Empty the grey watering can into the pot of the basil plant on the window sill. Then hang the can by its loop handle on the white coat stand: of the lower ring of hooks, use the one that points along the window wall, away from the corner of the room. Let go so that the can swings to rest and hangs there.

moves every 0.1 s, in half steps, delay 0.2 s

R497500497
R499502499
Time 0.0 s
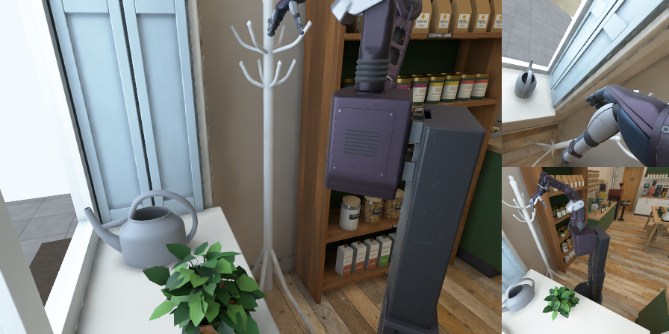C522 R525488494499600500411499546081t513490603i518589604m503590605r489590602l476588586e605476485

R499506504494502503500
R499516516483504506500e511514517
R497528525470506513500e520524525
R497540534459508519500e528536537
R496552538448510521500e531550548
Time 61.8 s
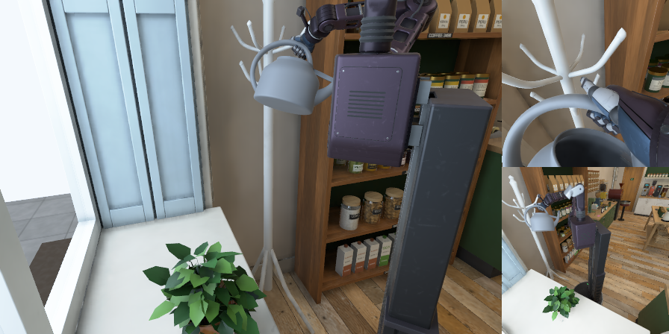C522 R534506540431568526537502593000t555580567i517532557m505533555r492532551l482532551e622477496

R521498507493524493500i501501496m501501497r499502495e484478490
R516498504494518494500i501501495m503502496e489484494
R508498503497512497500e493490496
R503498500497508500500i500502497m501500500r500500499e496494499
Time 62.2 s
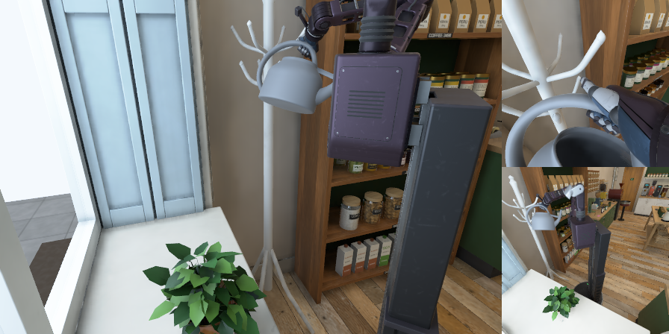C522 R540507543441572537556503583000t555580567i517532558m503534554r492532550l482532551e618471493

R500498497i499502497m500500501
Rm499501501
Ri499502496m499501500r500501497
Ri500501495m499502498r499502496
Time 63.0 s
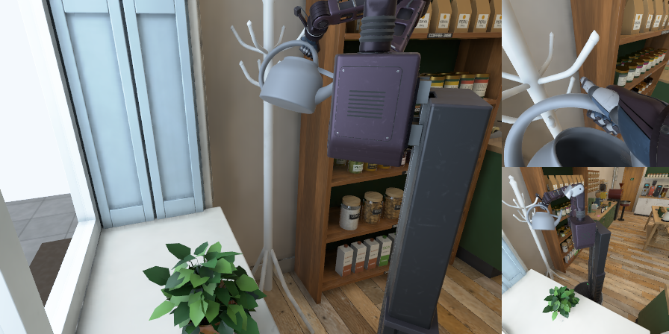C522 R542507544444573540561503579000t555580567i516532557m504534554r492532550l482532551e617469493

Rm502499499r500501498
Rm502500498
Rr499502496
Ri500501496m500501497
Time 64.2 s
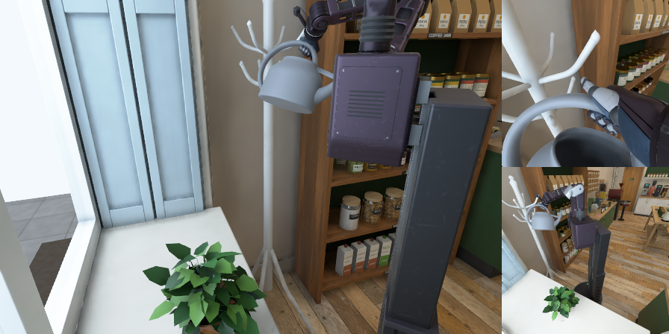C522 R541507543444573540561503579000t555580567i516532556m505533553r492531550l482532551e616469493

hold
hold
hold
hold
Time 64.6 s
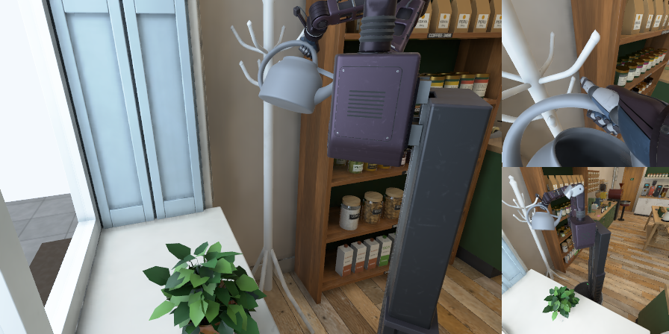C522 R541507543444573540561503579000t555580567i516532556m505533553r492531550l482532550e616469493

hold
hold
hold
hold
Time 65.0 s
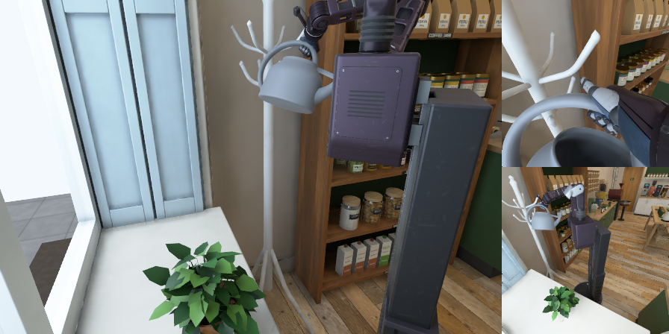C522 R541507543444573540561503579000t555580567i516532556m505533553r492531550l482532550e616469493

hold
hold
hold
hold
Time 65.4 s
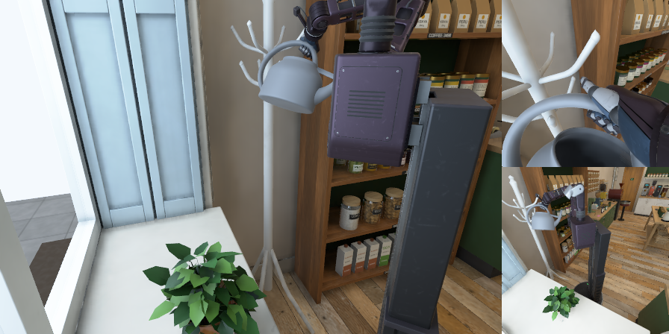C522 R541507543444573540561503579000t555580567i516532556m505533553r492531550l482532550e616469493

hold
hold
hold
hold
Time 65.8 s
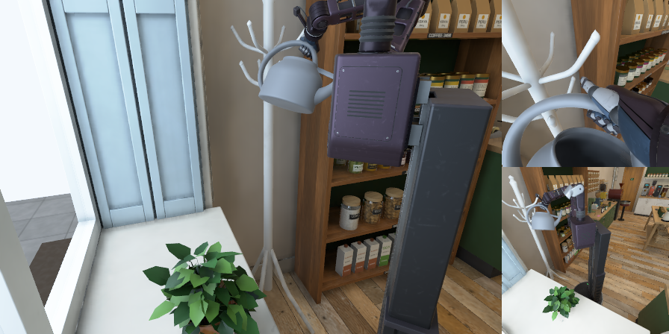C522 R541507543444573540561503579000t555580567i516532556m505533553r492531550l482532550e616469493

hold
hold
hold
R494496500494502497500
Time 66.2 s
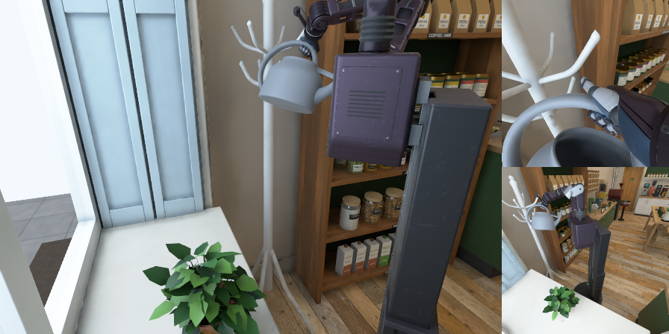C522 R541507543444573540561503579000t555580567i516532556m505533553r492531550l482532550e616469493

R490494504491506492500
R490498516489510486500e459468496
R496504524486510483500e453464490
R507508530487508485500i501503498m500501500r500501500e469480497
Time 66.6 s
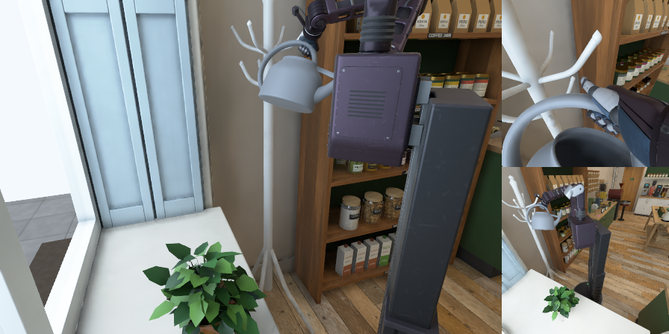C522 R541507544447575539562503578000t555580567i516532556m505533553r492531550l482532551e614467493

R516512530490504490500
R514524528496498499500m500501500
R506534523503494506500i501502497m500502500r500501498
R497540517507490510500i501501496m500502499r500501496
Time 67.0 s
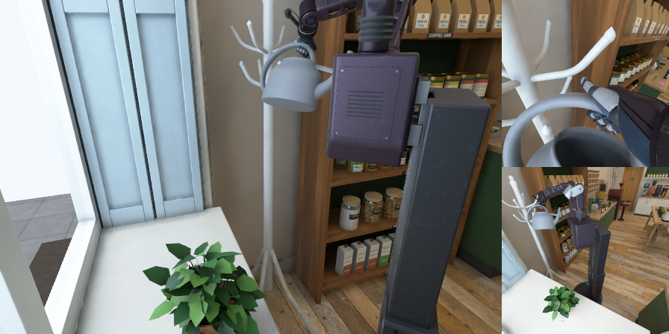C522 R542509550457583536567502574000t555580567i517533557m505534554r492532551l482532551e608463493

R492540514509488514500i501501495m500502497r499501495e526544531
R489538514510488516500i501500493m500501496r499501494e528552534
R489538517509488517500e526552531
R490538516507490516500i500502497m500500499r500500499e520546525
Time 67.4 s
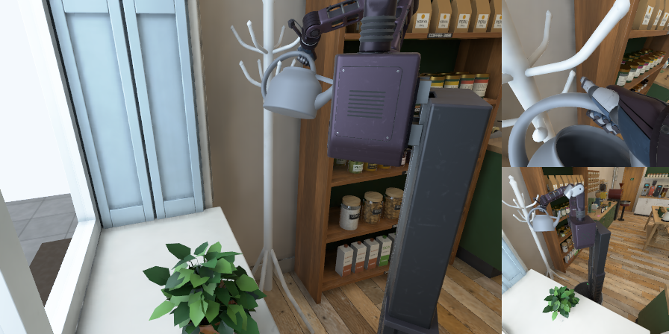C522 R542517555450578537562503579000t555580566i517532558m505534555r492532550l482532551e611469498

R490534510506492514500i499503498r500501500e516538521
R490530507507494513500i499504499m500501500r500502500
R490530507507494513500r499503499e516550524
R487530507507494513500i500502497r499503497e517562528
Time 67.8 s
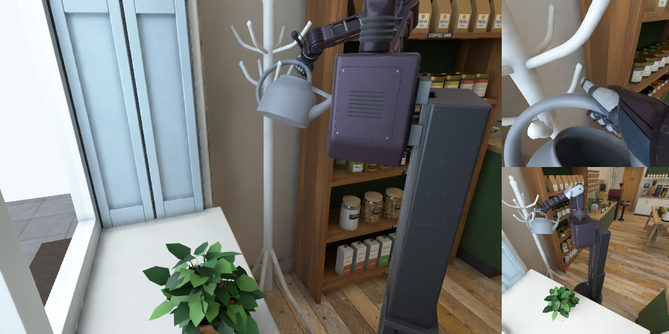C522 R539526559438569537555504583000t555580567i516532557m504533554r492531551l482532551e616480505

R487530507506496514500i501501495m501501498r499502496e513562527
R486530509506496514500i502500493m501501497r499501494e506552523
R486530509504496513500e504548518
R484526507504496513500i501502497m500500499r500500499e503548517
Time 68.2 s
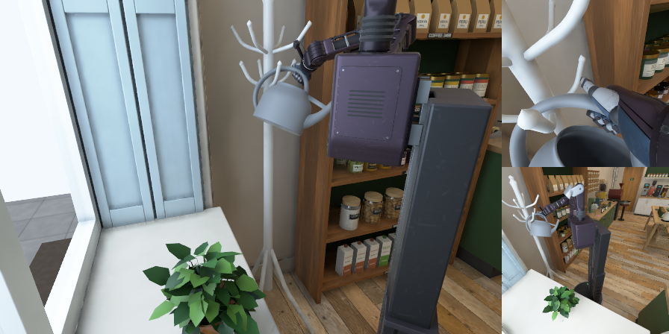C522 R537532562430561538551504586000t555580567i516533558m505534555r491532551l482532551e619493510

R483526509506496514500m499500499e501548516
R483526511506496514500i500503498m499501499r501501499e500544514
R485524513506496514500i499502497m499502499
R485520513504496513500i499501496m499502498r500501497
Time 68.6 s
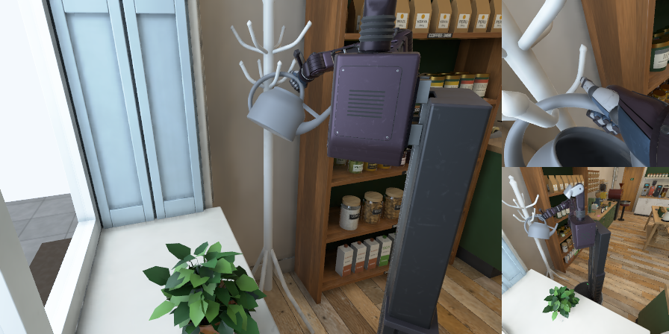C522 R534537564425553539548505587000t555580567i517532557m505533554r492531550l482532551e619500513

R486516509503498511500i500501495m500502498r499501496
R489510506501498510500i501500494m501502497r499502495
R492508503501498507500i501502497m501500499r500500499e499518504
Ri501502497m501500499r500501499
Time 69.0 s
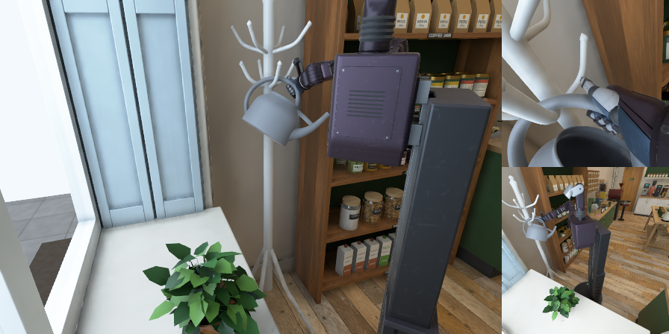C522 R530542567419545539546505589000t555580567i516532557m504534554r492531550l482532551e618506515

Ri501502497m501500499r499501498
R499498496
Ri501501495m501500498r499502496
Rm500501497
